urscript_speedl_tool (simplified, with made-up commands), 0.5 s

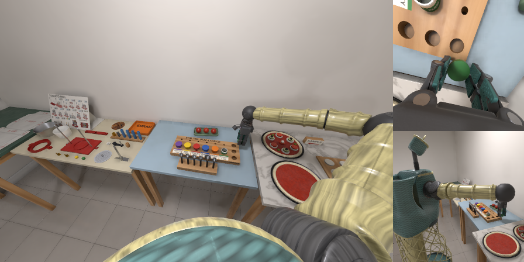R 313 664 652, 1 100 1, 18 -1 98, 45. Base. Head -24 41. Camera 741, 0 66 75, 100 0 0

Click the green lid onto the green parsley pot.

speedl(in_tool([0.165, -0.134, -0.024, -0.01, 0.01, 0.00]), a=5)
rq_move(177)
set_base([0.000, 0.000, 0.000])
set_head([0.00, 0.00])
